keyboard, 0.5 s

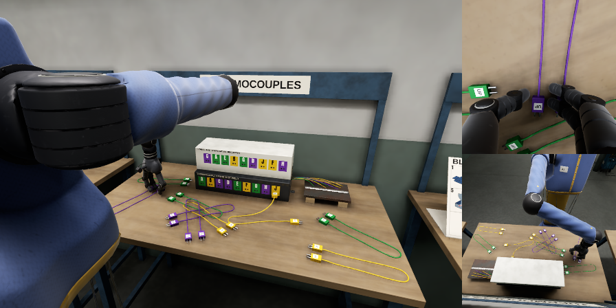R -385 642 1118, 0 100 5, -78 -3 62, 34, tips 0 -29 177, 15 28 178, -15 27 178. Base. Camera 667, -1 38 92, 100 2 0

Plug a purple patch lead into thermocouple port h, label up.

> d13 w17
